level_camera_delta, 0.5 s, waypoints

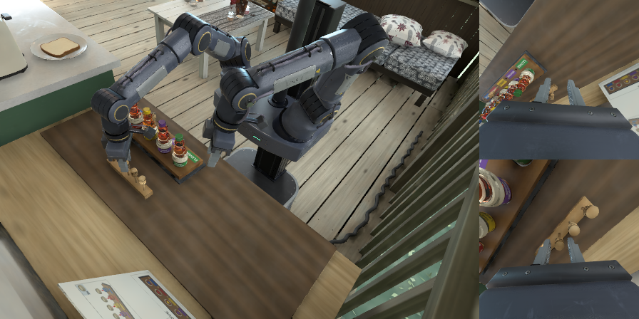R -256 708 555, -1 100 0, 7 0 -100, 34. L 2 577 498, -20 98 -2, 7 0 -100, 34. Base. Camera 1577, 10 75 65, 99 -13 0

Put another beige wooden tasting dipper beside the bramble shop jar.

R500501500500500499477 L500500500 B500500500
